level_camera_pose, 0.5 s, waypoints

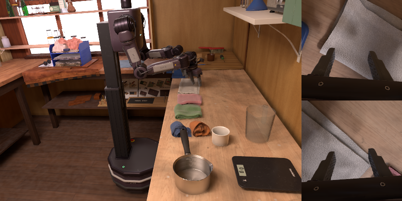R 284 574 1491, 22 97 8, 56 -6 -82, 58. L 229 570 1683, 26 96 5, 21 0 -98, 59. Base. Camera 1514, -3 42 91, 100 7 0
R571644623522597508556494418058 L557643671526596505521500402059 B500500500

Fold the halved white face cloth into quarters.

R572644627525596508590480462058 L553643667532595501503500400059
